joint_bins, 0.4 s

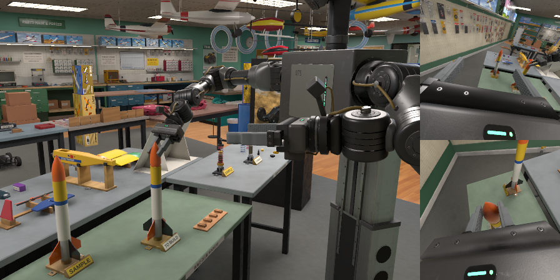R joints 84 72 -103 118 -20 -10 -96, 548 -307 353, 60 52 -61, 65 -76 1, 33. L joints 4 52 26 135 -51 0 -101, 480 314 537, 74 -67 -7, -67 -74 -4, 110. Torso joints 870. Base. Camera 747 910 668, -31 -93 -22, -95 32 0

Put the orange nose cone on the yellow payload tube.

127 129 129 128 127 128 128 0 128 129 128 128 128 128 129 255 127 128 128 128
